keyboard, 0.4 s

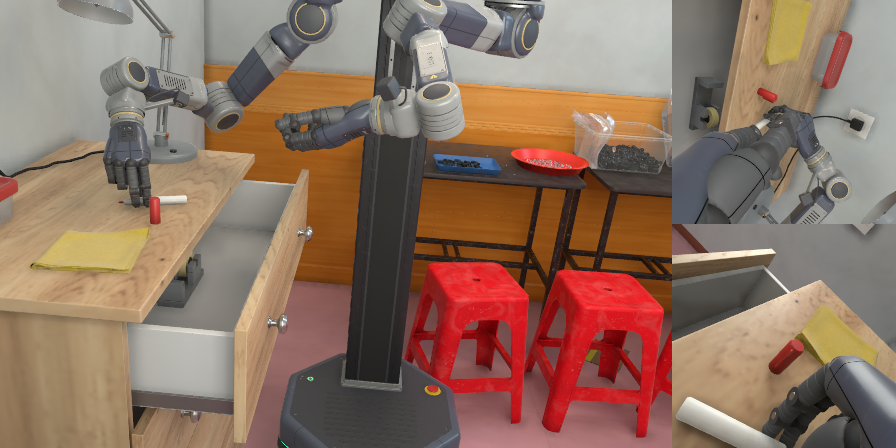R -333 405 1106, 7 100 -3, 24 -5 -97, 12, tips 15 25 124, 24 51 125, 6 53 125, -9 40 59, -21 39 54. L -52 185 1027, -72 -36 59, 56 -81 18, 0, tips 65 -96 80, 23 -80 105, 5 -84 111, -13 -78 106, -32 -69 91. Camera 1371, 2 36 93, 100 -6 0

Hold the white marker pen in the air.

R> d36 r48 s3 k3 q3 j1 x12 thumb 0 -5 2 index 0 2 1 middle 0 2 1 ring 0 1 -1 little 0 1 -1 L> a4 f23 s2 k1 e2 l2
